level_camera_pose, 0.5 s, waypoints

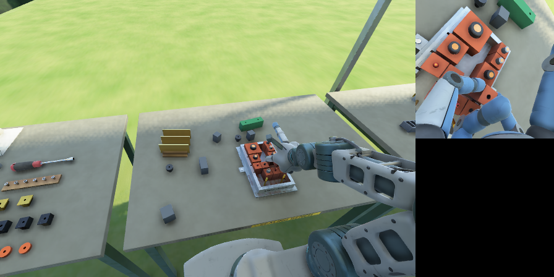R 277 579 460, 1 80 61, 100 -7 7, 23, tips 0 -12 154, 129 0 134, 0 30 162, 24 0 99. Base. Camera 654, 0 71 70, 100 0 0
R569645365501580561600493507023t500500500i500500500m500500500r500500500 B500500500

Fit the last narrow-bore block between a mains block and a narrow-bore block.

R569647365501580560600494506009t500510495i499500500m500479492
